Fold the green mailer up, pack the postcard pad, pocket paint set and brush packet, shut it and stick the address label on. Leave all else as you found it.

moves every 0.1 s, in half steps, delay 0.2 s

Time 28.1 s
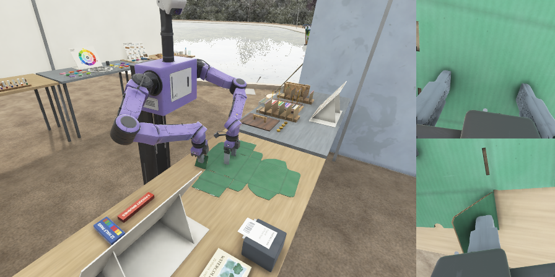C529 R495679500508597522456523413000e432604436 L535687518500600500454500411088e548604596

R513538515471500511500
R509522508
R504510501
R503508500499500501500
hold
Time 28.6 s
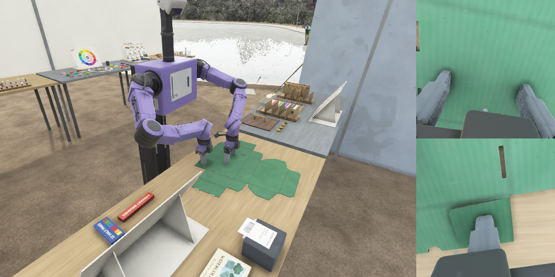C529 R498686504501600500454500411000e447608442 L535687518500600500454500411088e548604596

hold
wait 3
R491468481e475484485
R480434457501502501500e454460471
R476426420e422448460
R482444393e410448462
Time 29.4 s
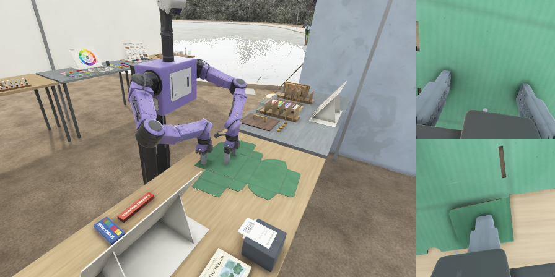C529 R497684503500600500454500411000e445606440 L535687518500600500454500411088e548604596

R514474379e433462476
R552496376e470476488
R584508381e504490498
R598514383e526500505
R601516383e537502507
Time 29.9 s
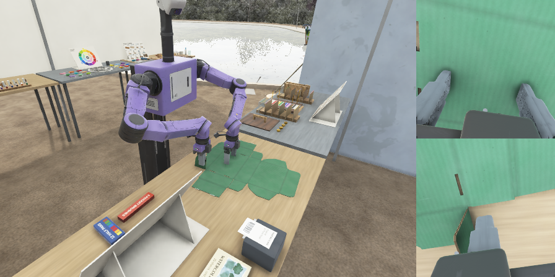C529 R499676483500600500454500411000e434599435 L535687518500600500454500411088e548604596

R602520385e544508511
R604524392499498499500e557514518
R603532402499494499500e565520525
R600542416499490499500e572526531
R592550430499488499500e574530538
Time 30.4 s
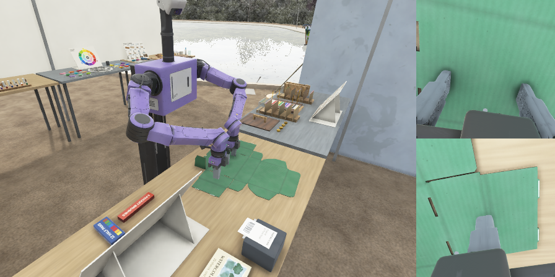C529 R518679461499600500454500411000e444600438 L535687518500600500454500411088e548604596

R568548457499490499500
R542538479
R523526499
R513514509
R509506511
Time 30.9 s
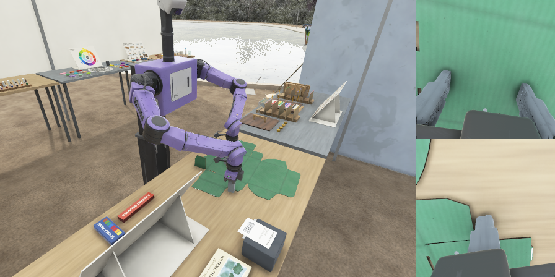C529 R532687450500600500459500409000e454605444 L535687518500600500454500411088e548604596

R509504511
R509500508501500496500
R506496505501500490500
R506488505499500477500
R506480505500502465500
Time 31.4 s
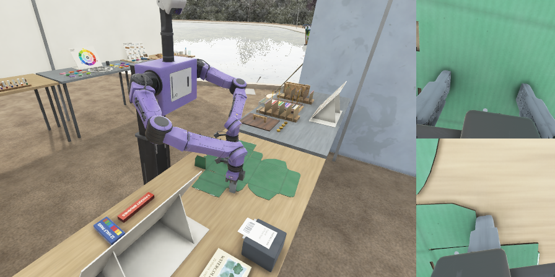C529 R534688452501600499460500409000e454605444 L535687518500600500454500411088e548604596

R507474510503504456500e422498469
R508472512507508454500
R509472517514512456500
R511472521521514460500
R515472528529512466500
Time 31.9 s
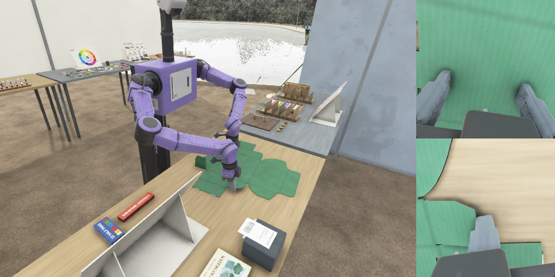C529 R534684453525597500458510410000e441604438 L535687518500600500454500411089e548604596

R520470538536508476500
R527470553539500493500
R535474568539492509500e540506510
R542484572526486525500e573510521
R541494574514484535500
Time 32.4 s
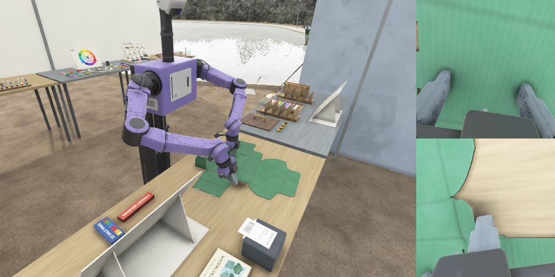C529 R537678459541590516456535417000e437604437 L535687518500600500454500411089e548604596

R538508568500486541500
R533520561487490543500
R529528551475494539500
R524536542466496534500
R520544532461498527500e587504562
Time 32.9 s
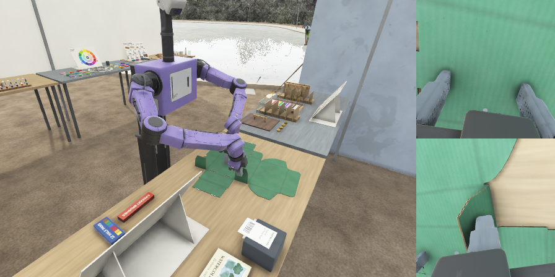C529 R544678473517596524455529415000e458604445 L535687518500600500454500411089e548604596

R516550523463500523500
R512540514472500515500
R507526507
hold
hold
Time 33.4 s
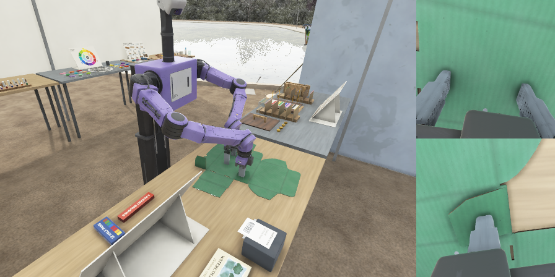C529 R547685479500600502454502411000e471605456 L535687518500600500454500411089e548604596

hold
hold
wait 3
R497472483
R487440464
R469428433e451462444
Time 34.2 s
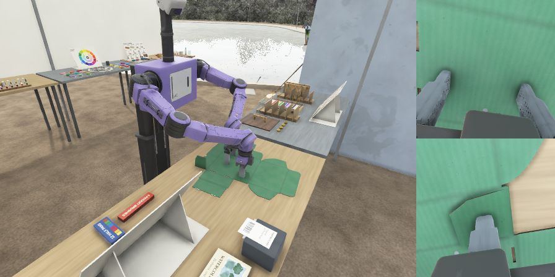C529 R547685479500600500454500411000e472604456 L535687518500600500454500411089e548604596

R452440414500498500500e434470439
R429468406e416480435
R409488410e403486437
R395504419e393490442
R388510426
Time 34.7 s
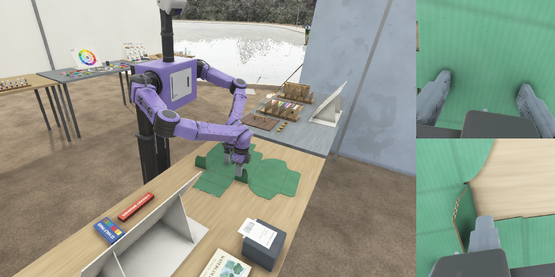C529 R537675464500600500454500411000e459598444 L535687518500600500454500411089e548604596

R387514430
R386516432
R389524437501498501500
R393534447501496501500e399496482
R402548461501490501500
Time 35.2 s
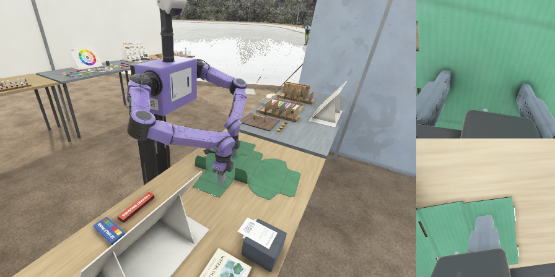C529 R515677450500600500455500411000e437595435 L535687518500600500454500411089e548604596

R416560473500488500500
R442554487
R472542498500494500500
R493526507
R506514514
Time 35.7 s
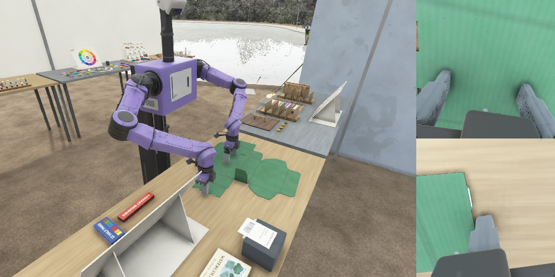C529 R500686445501600500460500408000e425596434 L535687518500600500454500411089e548604596

R509506514
R509504514
R507500507500500497500
R506496505501500490500
R506488503499502477500
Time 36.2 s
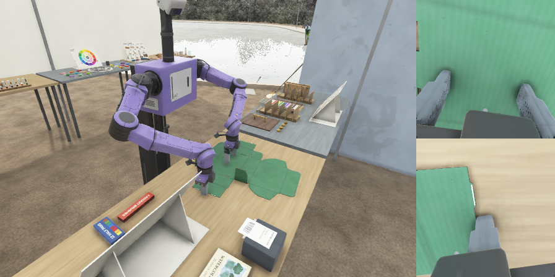C529 R500688447501600500461500408000e426597434 L535687518500600500454500411089e548604596

R507480504500502465500
R509474508501504457500
R509472511507508454500
R509470517514512456500
R512472522521514460500
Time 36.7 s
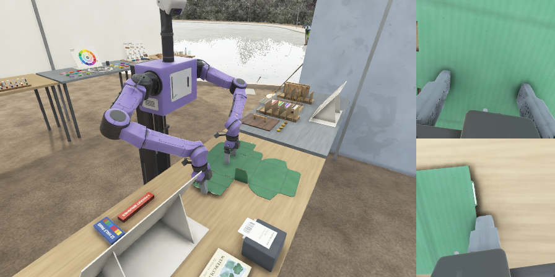C529 R501684447522598499459508409000e415594434 L536687518500600500454500411089e548604596

R515470531530512468500
R520472538536508476500
R526476549541500491500
R532484563540492507500
R539492572532486522500e559524492
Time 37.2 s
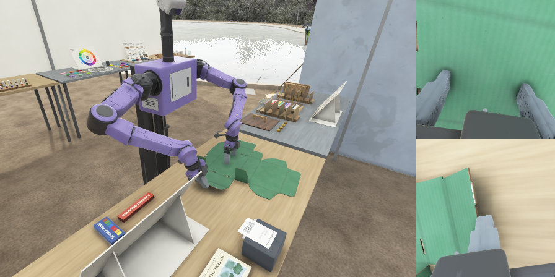C529 R503679452542590514456533416000e407591435 L535687518500600500454500411089e548604596

R544500576521484530500e583532493
R544510576511484535500
R542518572504486534500
R533524558501490525500
R522514532499494516500
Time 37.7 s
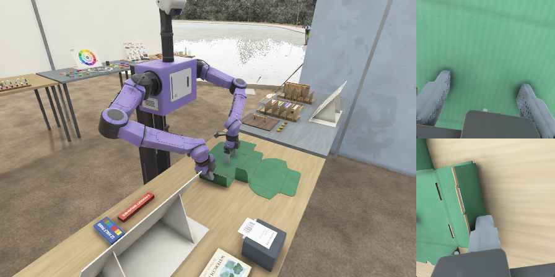C529 R510678466523593530457537418000e422596434 L535687518500600500454500411089e548604596

R510506512
hold
hold
hold
hold
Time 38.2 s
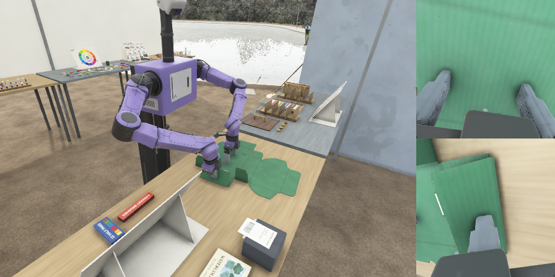C529 R512680470516594530457534416000e428597434 L535687518500600500454500411089e548604596

R497512483493498504500
R490524469485496508500
R484534458478494512500
R484540458474492514500
R489540471469492515500e527512506
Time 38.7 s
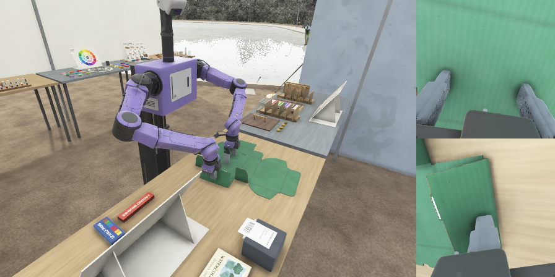C529 R510682466512596524458527414000e429597434 L535687518500600500454500411089e548604596

R495536485467492515500
R503524497467494515500
R506514505472496512500
R509506508481498509500
R510504510
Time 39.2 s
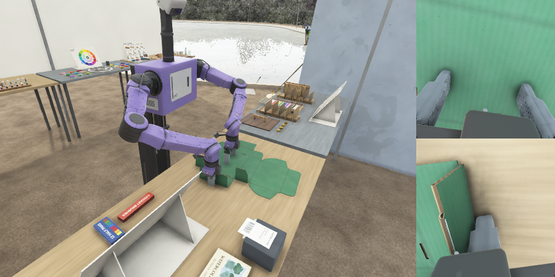C529 R509688463502600504460505408000e436599436 L535687518500600500454500411089e548604596

R509500508497500500500
R507496507504500498500
R507484507508500497500
R507472507513498495500
R509462511518498492500
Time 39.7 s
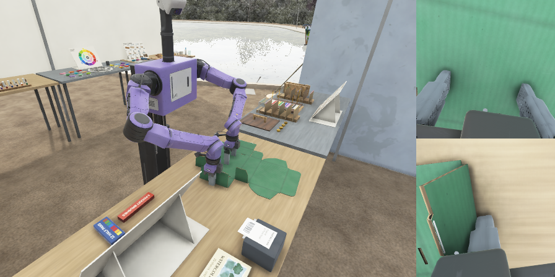C529 R509687464500600501460501408000e438598436 L535687518500600500454500411089e548604596

R513456515525500488500
R516450523531500485500
R521446533535502483500e464494494
R527448547533506485500
R533454558528512488500
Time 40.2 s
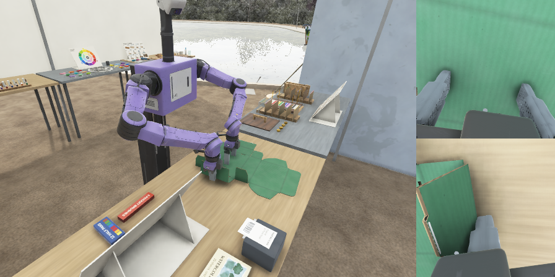C529 R510679466507598516461518410000e432595434 L535687518500600500454500411089e548604596

R536466567518512492500
R538478568506508497500
R536488564499504501500
R533494558493502504500e556506511
R524500542e543508510
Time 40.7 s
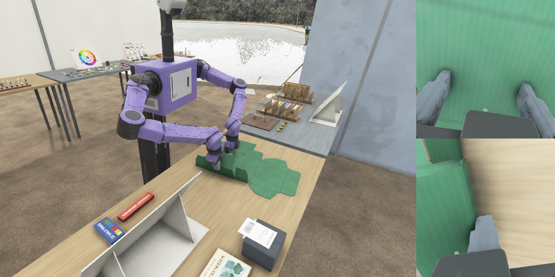C529 R516672478513596526457529415000e435595434 L535687518500600500454500411089e548604596

R511500518494500503500e521508506
R488494472490500505500
R465488429486500506500 L501516501
R450490396482500511500 L501504501
R444490387479500511500 L501492501
